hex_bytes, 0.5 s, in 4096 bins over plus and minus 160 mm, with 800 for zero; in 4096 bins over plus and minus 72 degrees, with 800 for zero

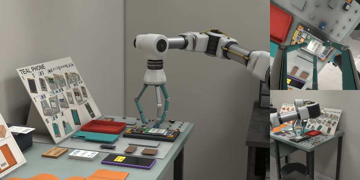R 75 421 1535, 0 100 0, 95 0 -31, 65, tips 0 -39 200, 34 19 199, -33 20 200. Base. Camera 476, 0 19 98, 100 0 0

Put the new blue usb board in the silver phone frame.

8038027F78008008008168007328268C686C83273E868829800800800
